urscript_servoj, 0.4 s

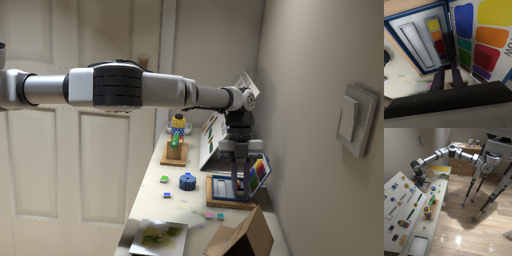R joints 63 101 -105 72 -91 90 -39, 756 -364 48, -14 -30 -94, 74 -67 10, 18. Torso joints 578. Base. Camera 95 -898 464, 63 71 -31, 76 -64 9
servoj([1.1046, 1.7586, -1.8306, 1.2630, -1.5968, 1.5648, -0.6819])
rq_move(214)
set_torso([0.578])
set_base([0.000, 0.000, 0.0000])

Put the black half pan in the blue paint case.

servoj([1.1022, 1.7505, -1.8367, 1.2651, -1.6025, 1.5585, -0.6686])
rq_move(255)
set_base([0.000, 0.000, 0.0001])
